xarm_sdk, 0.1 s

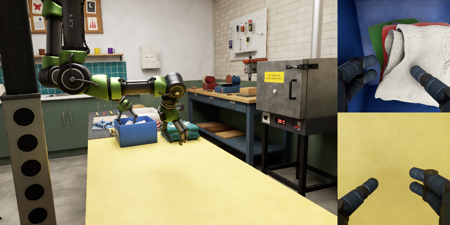R 403 -264 942, 24 -5 -97, 28 -95 12, 45, tips 0 -31 146, 12 31 146, -12 30 147. L 411 303 907, 10 -2 -99, 95 -30 10, 47, tips 0 33 146, 12 -32 147, -12 -32 147. Base. Camera -110 -1109 1227, 49 86 -17, 86 -50 -4
right.set_servo_cartesian([402.9, -263.7, 941.6, 173.0, -12.2, 17.9])
right.set_gripper_position(301)
right.move_thumb(0.0, -31.3, 145.5)
right.move_index(11.5, 30.5, 146.5)
right.move_middle(-11.5, 30.3, 146.7)
left.set_servo_cartesian([411.0, 302.9, 907.1, 174.2, -0.6, 72.3])
left.set_gripper_position(320)
left.move_thumb(0.0, 32.7, 145.6)
left.move_index(11.5, -31.7, 146.6)
left.move_middle(-11.5, -32.0, 146.9)
base.move(0.0, 0.0, 0.0)

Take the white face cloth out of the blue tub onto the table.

right.set_servo_cartesian([402.8, -263.6, 941.7, 173.0, -12.2, 17.8])
right.set_gripper_position(302)
right.move_thumb(0.0, -31.6, 145.5)
right.move_index(11.5, 30.8, 146.5)
right.move_middle(-11.5, 30.5, 146.7)
left.set_servo_cartesian([411.0, 302.8, 905.6, 174.2, -0.7, 72.3])
left.set_gripper_position(327)
left.move_thumb(0.0, 33.0, 145.6)
left.move_middle(-11.5, -32.1, 146.9)
